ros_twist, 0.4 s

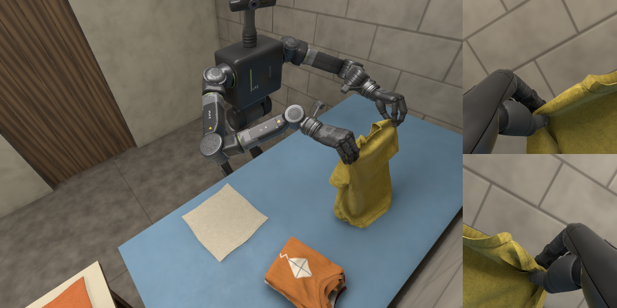R 628 -119 1124, 63 20 -75, 76 0 65, 0, tips 14 36 126, 20 50 125, 4 50 125, -13 47 122, -28 49 109. L 628 122 1125, 63 -21 -75, -76 0 -65, 0, tips 15 -39 125, 23 -51 126, 5 -50 125, -13 -47 122, -28 -49 109. Base. Camera 873 -732 1712, -61 39 -69, 61 79 -9

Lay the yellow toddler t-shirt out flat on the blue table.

right_twist: {linear: {x: -0.036, y: 0.003, z: -0.017}, angular: {x: 0.00, y: 0.00, z: 0.00}}
right_gripper: {position: 0.000}
right_thumb: {thumb_x: 0.000, thumb_y: 0.000, thumb_z: 0.000}
right_index: {index_x: 0.000, index_y: 0.000, index_z: 0.000}
right_middle: {middle_x: 0.000, middle_y: 0.000, middle_z: 0.000}
right_ring: {ring_x: 0.000, ring_y: 0.000, ring_z: 0.000}
right_little: {little_x: 0.000, little_y: 0.000, little_z: 0.000}
left_twist: {linear: {x: -0.036, y: 0.000, z: -0.016}, angular: {x: 0.00, y: 0.00, z: 0.00}}
left_gripper: {position: 0.000}
left_thumb: {thumb_x: 0.000, thumb_y: 0.000, thumb_z: 0.000}
left_index: {index_x: 0.000, index_y: 0.000, index_z: 0.000}
left_middle: {middle_x: 0.000, middle_y: 0.000, middle_z: 0.000}
left_ring: {ring_x: 0.000, ring_y: 0.000, ring_z: 0.000}
left_little: {little_x: 0.000, little_y: 0.000, little_z: 0.000}
cmd_vel: {linear: {x: 0.000, y: 0.000}, angular: {z: 0.000}}
